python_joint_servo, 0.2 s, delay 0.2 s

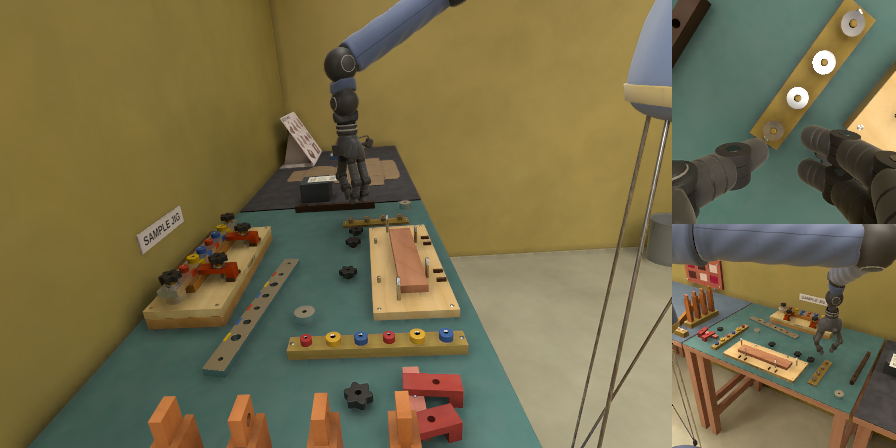R joints 93 59 -119 100 -63 -3 0, 697 -475 102, 0 2 -100, -64 77 2, 25, tips 0 -24 177, 15 23 178, -15 23 178. Torso joints 876. Camera 511 585 426, 21 -91 -36, -98 -19 -9
arm.servo_j([1.618, 1.032, -2.079, 1.742, -1.098, -0.044, 0.000])
arm.gripper.move(0.025)
arm.move_thumb(0.000, -0.024, 0.177)
arm.move_index(0.015, 0.023, 0.178)
arm.move_middle(-0.015, 0.023, 0.178)
torso.move(0.876)

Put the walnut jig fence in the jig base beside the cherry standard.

arm.servo_j([1.587, 1.028, -2.057, 1.537, -1.093, 0.024, 0.127])
arm.gripper.move(0.026)
arm.move_thumb(0.000, -0.025, 0.177)
torso.move(0.877)
